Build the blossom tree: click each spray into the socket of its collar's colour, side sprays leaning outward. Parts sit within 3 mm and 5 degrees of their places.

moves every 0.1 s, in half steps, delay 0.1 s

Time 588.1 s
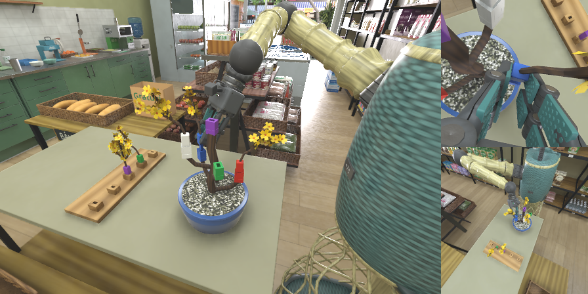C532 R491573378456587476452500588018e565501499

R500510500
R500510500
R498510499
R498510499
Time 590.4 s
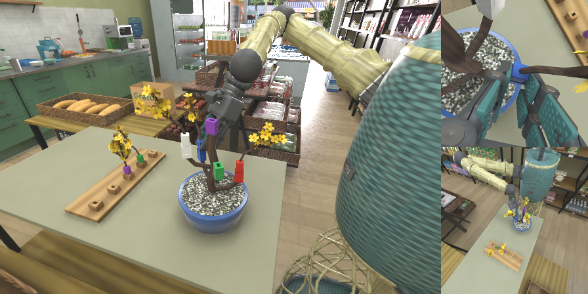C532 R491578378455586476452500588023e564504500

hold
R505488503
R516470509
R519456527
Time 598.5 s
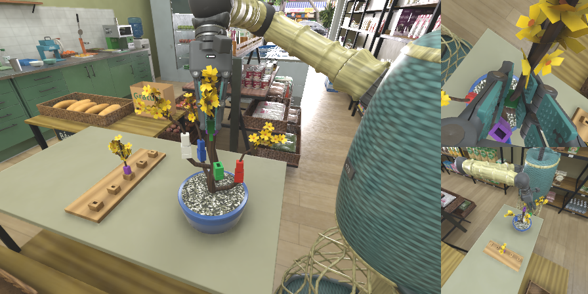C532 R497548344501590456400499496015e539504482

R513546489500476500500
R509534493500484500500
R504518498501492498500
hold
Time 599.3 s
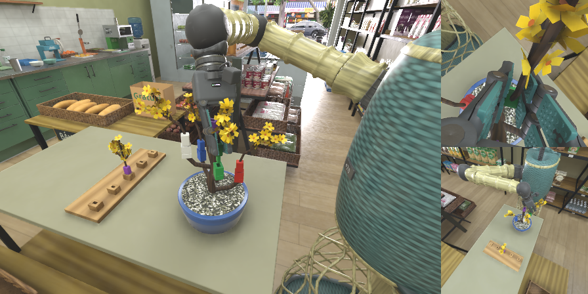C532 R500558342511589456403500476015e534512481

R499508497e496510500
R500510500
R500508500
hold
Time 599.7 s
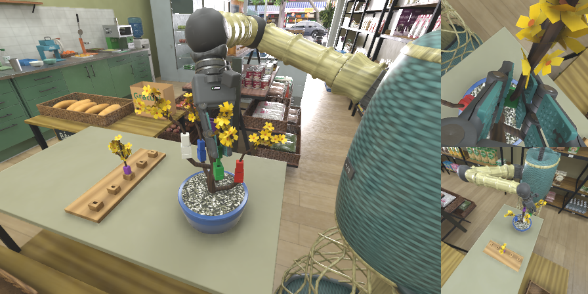C532 R500560342511589456403500476015e533513481

hold
hold
R500502500
R500506500
R500510500
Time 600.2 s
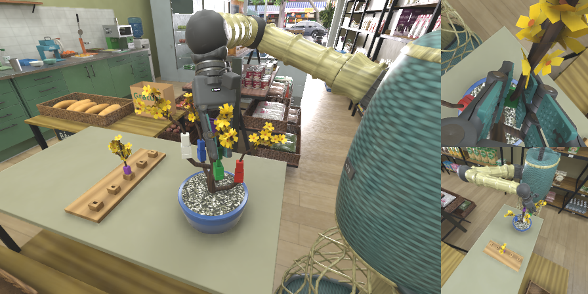C532 R500561342511589456403500476015e533513481

R501510498
R500510500
R500510500
R500510500
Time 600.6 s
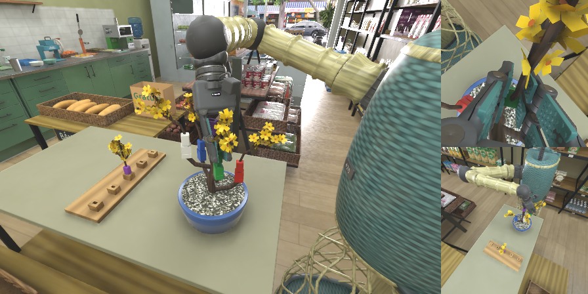C532 R500563342511589456403500476015e533514481

R498510499
R498510499
R501510498
R500510500
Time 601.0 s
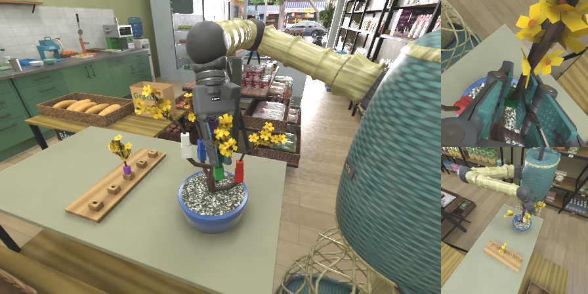C532 R500565342511589456403500476015e533516481

R500512500
R498518499
R498522499
R498500499
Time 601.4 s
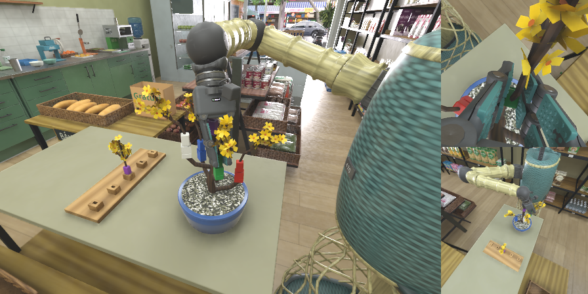C532 R500565342511589456403500476015e533516481

hold
hold
R500500500
hold
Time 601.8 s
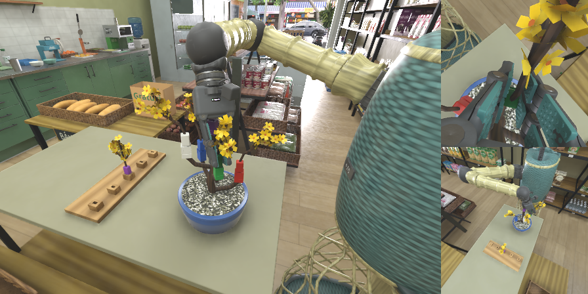C532 R500565342511589456403500476015e533516481

hold
hold
R500498500
hold
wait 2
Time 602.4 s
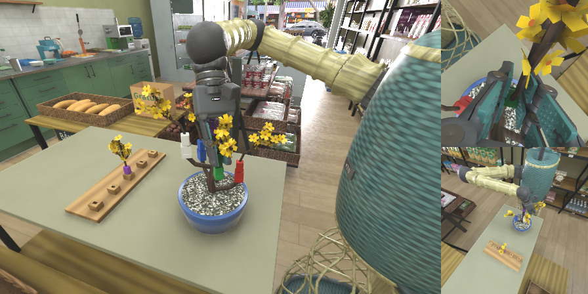C532 R500565342511589456403500476015e533515481

R500502500
R500506500
R500512500
R500514500
R498520499
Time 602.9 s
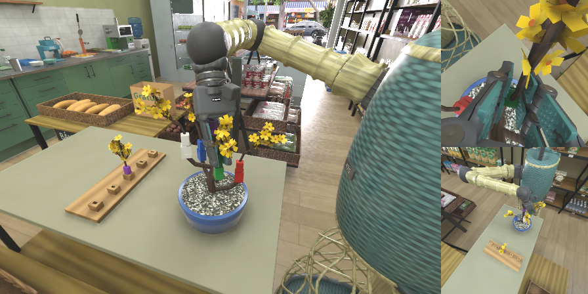C532 R500565342511589456403500476015e533516481

R498524499
R498530499
R497502501
R498502499
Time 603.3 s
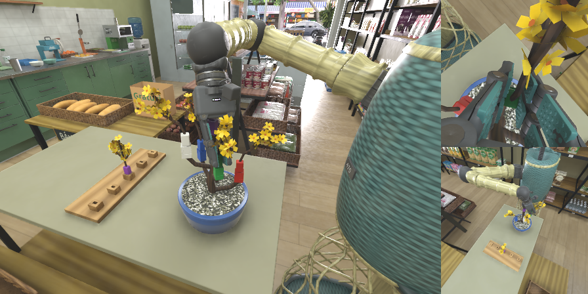C532 R500565342511589456403500476015e533515481

hold
hold
hold
hold
R500500500
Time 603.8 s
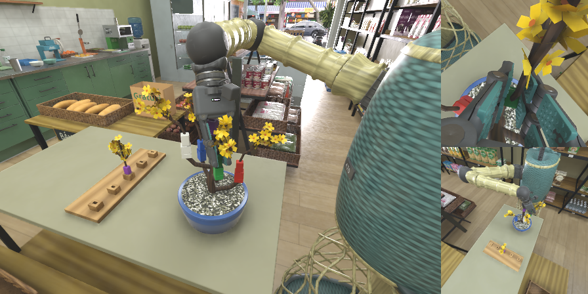C532 R500565342511589456403500476015e533515481

R500498500
hold
hold
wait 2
R500506500
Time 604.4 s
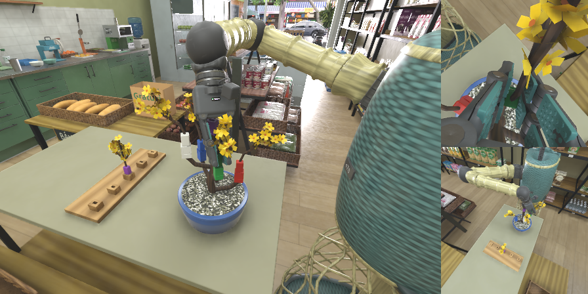C532 R500565342511589456403500476015e533515481

R500510500
R500514500
R500518500
R500522500
R500528500
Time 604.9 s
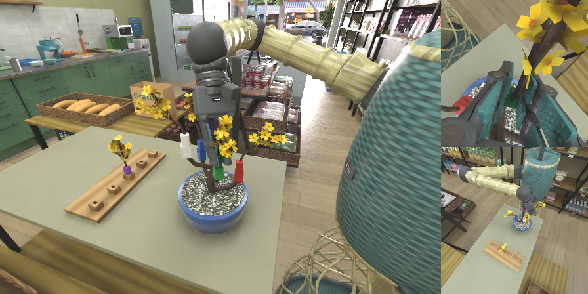C532 R500565342511589456403500476015e533515481

R500532500500500500500
R500538500
R497502501
hold
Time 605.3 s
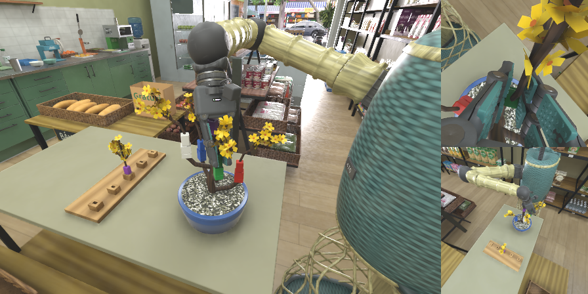C532 R500565342510589456403499476015e533515481

hold
hold
R500502500
hold
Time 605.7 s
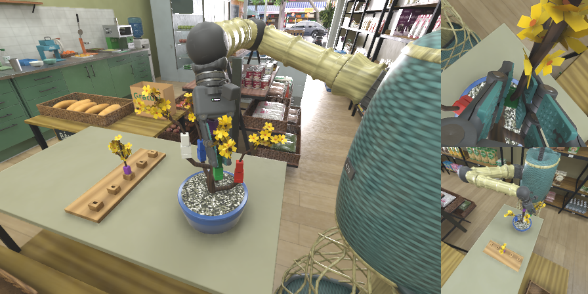C532 R500565342510589456403500476015e533515481

R502500501
hold
R500498500
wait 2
R500500500500500500519
hold
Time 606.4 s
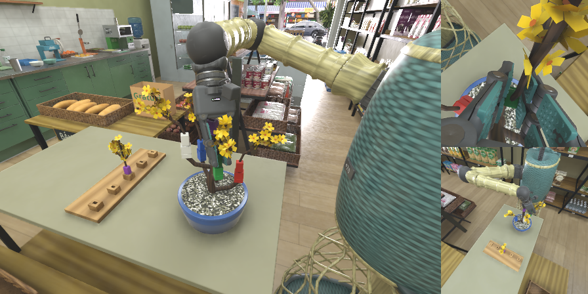C532 R500565342510589456403500476016e533515481

hold
R501500498
R501498498
R499482509
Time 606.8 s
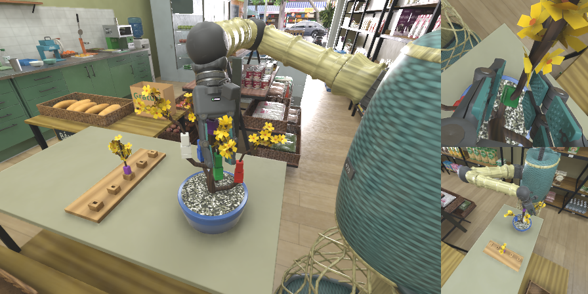C532 R500565342511589456403500476034e533515481

R496458519
R497432528
R501414533
R508406530496508500500
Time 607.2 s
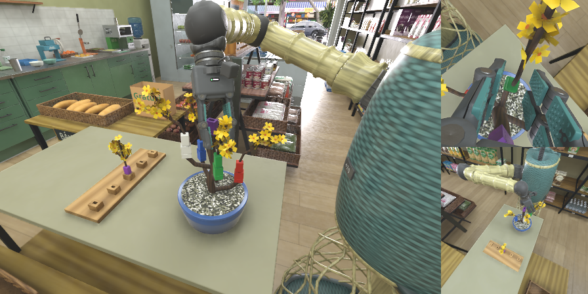C532 R499554347510589456403500477034e536512483

R515404522489516498500
R499422522483522497500
R472450528481526496500
R443484541483526497500
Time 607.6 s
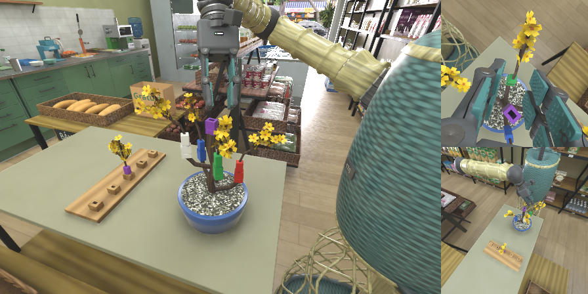C532 R500536352505585447401499490034e546506489

R421508551484524500500
R414524556486520501500e518550529
R416532557488516500500e510550522
R416540557490516501500e511546520
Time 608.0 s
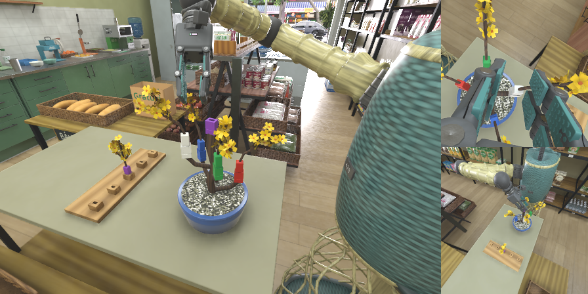C532 R483538364496578438400500506034e552514496

R418544556492514502500
R423548557492512502500
R425552556494512503500
R425558556495512501500
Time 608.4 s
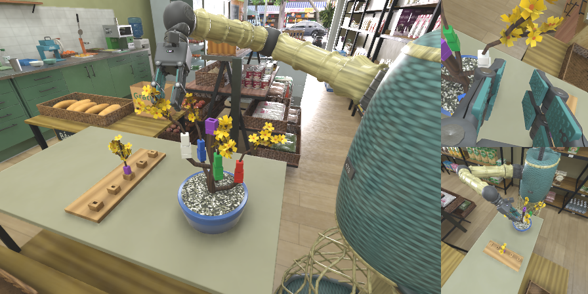C532 R465548376489574433401500516034e554523500

R429560554495512501500
R430564552494510503500
R436566550494510503500
R438572550494512503500
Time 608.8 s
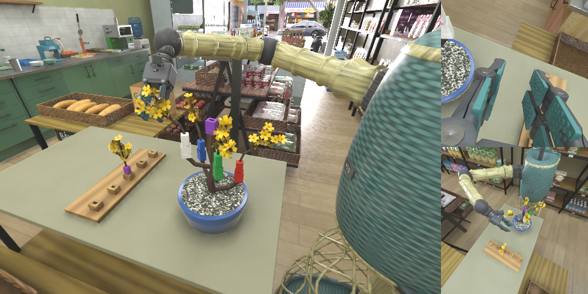C532 R452559387484570431403500523034e554532502

R440576546494512503500
R443580546496510502500
R447584543496508502500
R453586540
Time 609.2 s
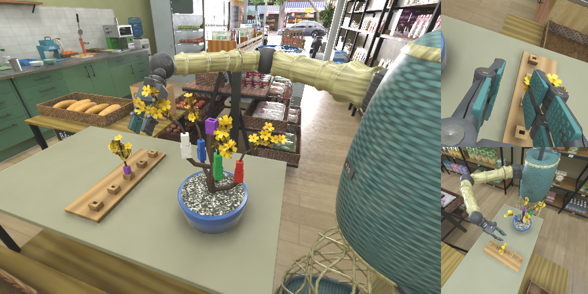C532 R437578399477567429405500531034e553542502

R457588537499504502500
R463586532
R469584526
R478568517
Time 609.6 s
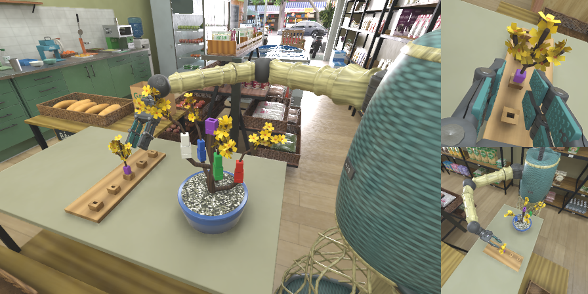C532 R428598407476566429405500533034e551552500

R488550509
R494528503
hold
hold
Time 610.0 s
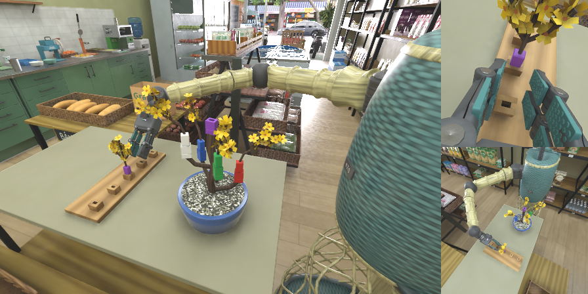C532 R425607409475566429406500533034e549558499

hold
hold
R496510486
R492522474
R490530466
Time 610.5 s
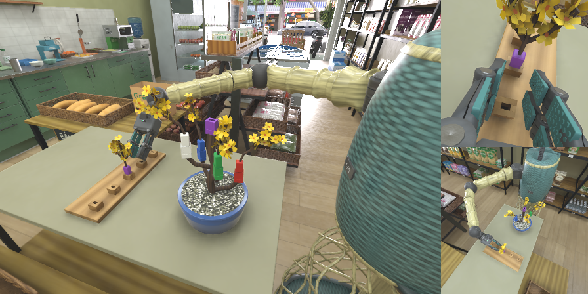C532 R425609407475566429406500533034e549558498

R490530466500502500500
R492526470
R494520475
R493512484
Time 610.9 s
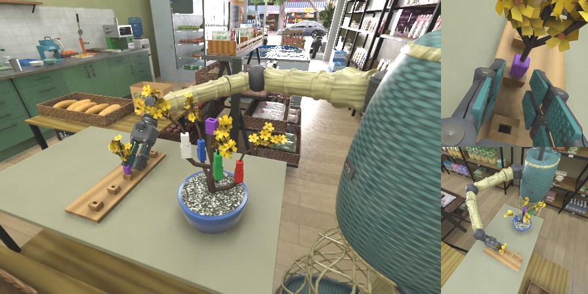C532 R423615401475566429406500534034e545561495

R496506491
hold
hold
R500500500500500500478
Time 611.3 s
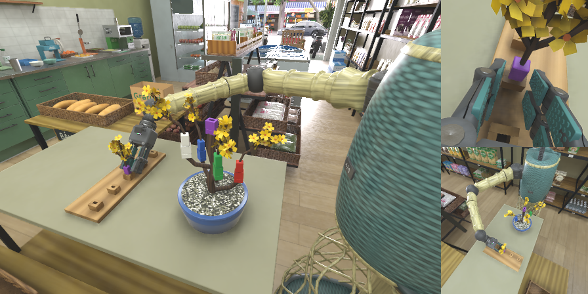C532 R422616399475566429406500534034e543562494

hold
hold
R501498498
hold
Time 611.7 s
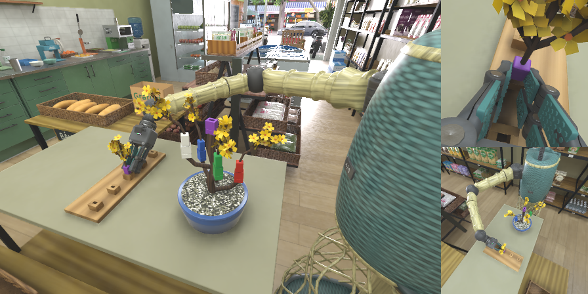C532 R422616399475566429406500534018e543562494

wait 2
R501492498
R501482498
R500472500
R503464499
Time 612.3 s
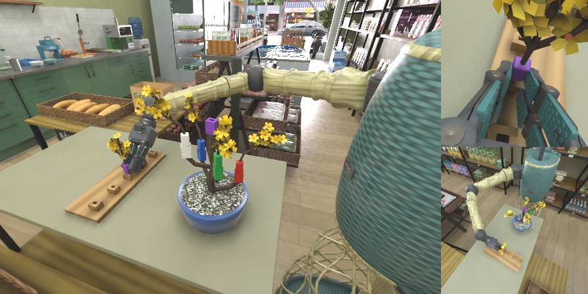C532 R422614399475566429406500534018e543561494

R515452497
R531440495
R543426490
R550416485500500500500
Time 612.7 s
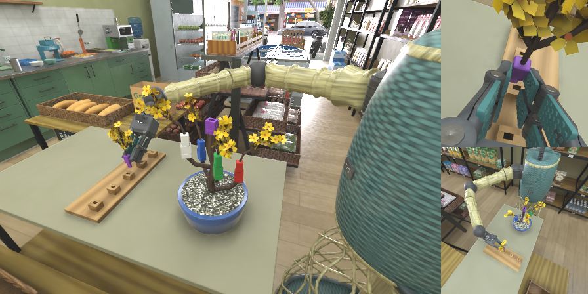C532 R426602399474566429406500534018e546556497

R551412481500502500500e532458524
R548410477e528462519
R545410478498502499500
R545410475500502500500
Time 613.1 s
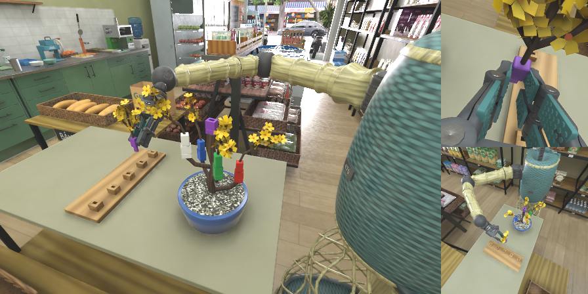C532 R437583395473565430407499536018e553546502

R548414473500502500500
R549412471
R551416472499502497500
R554420471
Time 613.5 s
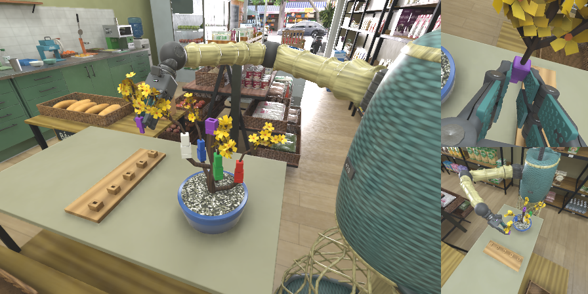C532 R448564389471566430407499538018e558536504

R562424469500502500500
R571430470500502500500
R579440472500502500500
R586452476500502500500
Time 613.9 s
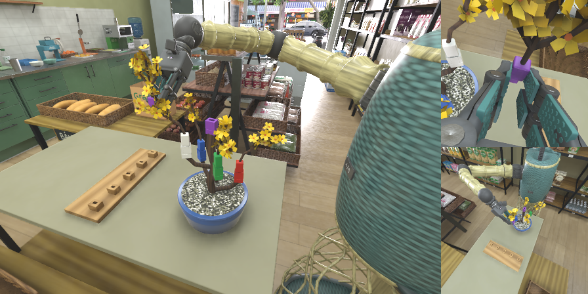C532 R462548383470566431408500540018e564527506

R593466480498502499500
R595478484498502499500e553490520
R593490487500502500500e553498520
R586498492501502498500e552500519
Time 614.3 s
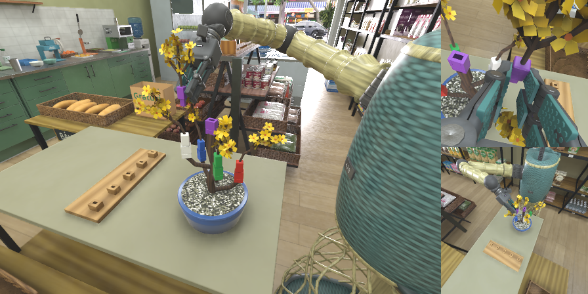C532 R482541379468565432409499542018e575522510

R568504496499502497500
R546506497
R522506499
R505502499500500500500
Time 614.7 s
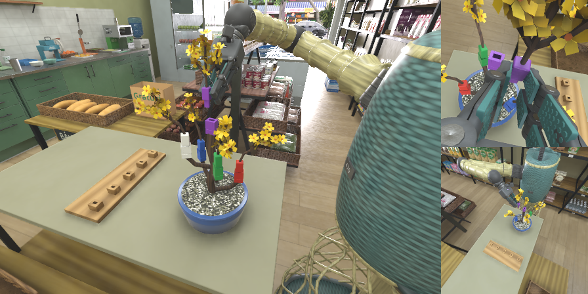C532 R496542378467566432410500544018e584522513

hold
hold
R502500489
R503500479
R505502468
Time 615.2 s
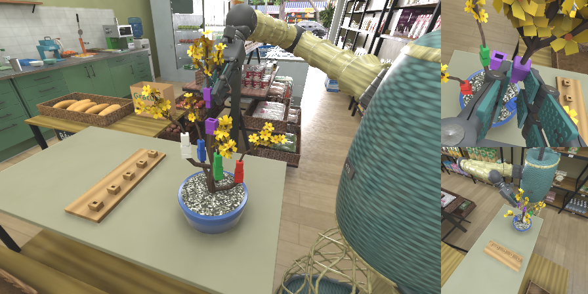C532 R496542378467565432410500544018e585522513

R507502460500502500500
R506502457
R507506460
R506508471500502500500
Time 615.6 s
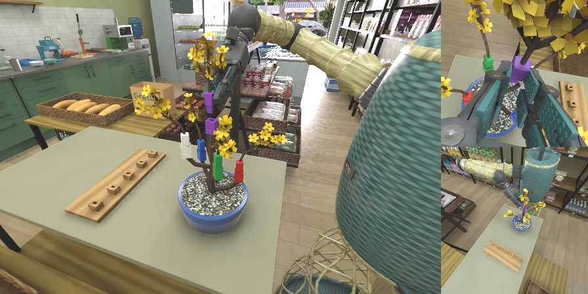C532 R497542370466566432410500544018e579518511

R504506481
R502504492
hold
hold
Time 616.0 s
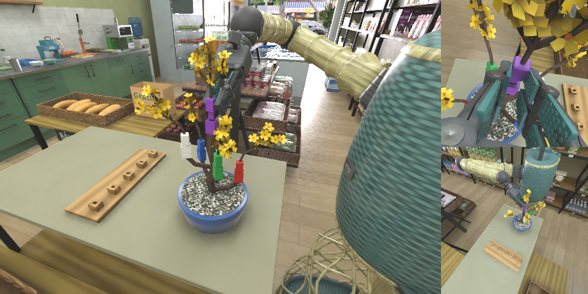C532 R498544365466566433411500545018e576516509

R501500498
hold
hold
R498500499500500500490
R498504499
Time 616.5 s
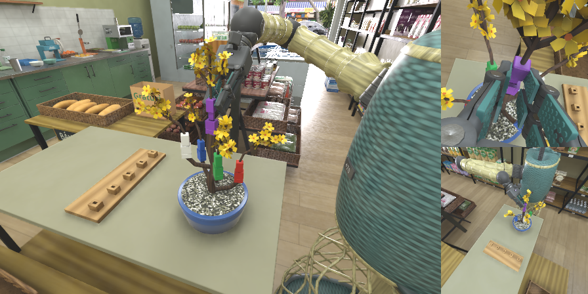C532 R498544365466566433411500545018e576516509

R501508498
R501510498
R499512497
R499512497
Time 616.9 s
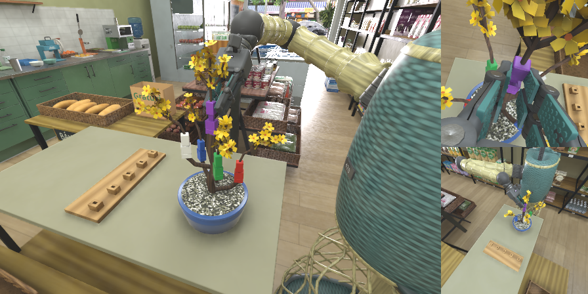C532 R498546365466566433411500545018e576516509

R499510497
R499510497
R499512497
R498512499
